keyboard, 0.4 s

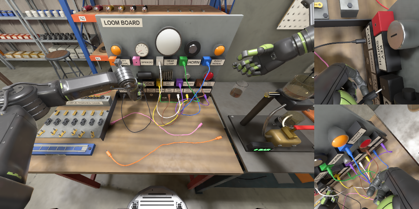R 262 192 373, -96 27 4, 25 83 50, 11, tips 17 28 106, 18 65 108, 6 43 75, -10 41 66, -22 39 60. L -81 421 506, 59 49 64, 64 -77 0, 1, tips 19 -34 107, 20 -56 108, 7 -45 62, -11 -43 56, -22 -42 51. Base. Head 0 47. Camera 541, 0 73 68, 100 0 0

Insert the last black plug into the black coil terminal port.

L> a2 r1 w5 x1
